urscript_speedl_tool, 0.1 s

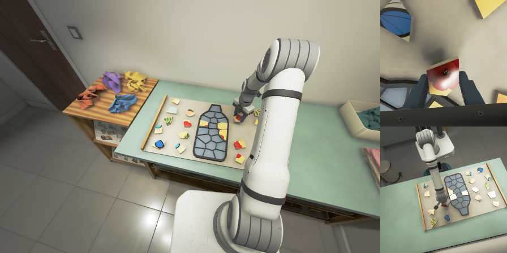R 292 671 597, 0 100 1, 55 1 -84, 46. Base. Camera 739, 0 79 62, 100 0 0

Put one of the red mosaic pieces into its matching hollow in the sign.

speedl(in_tool([-0.217, 0.036, -0.019, -0.04, -0.01, 0.39]), a=5)
rq_move(187)
set_base([0.000, 0.000, 0.00])
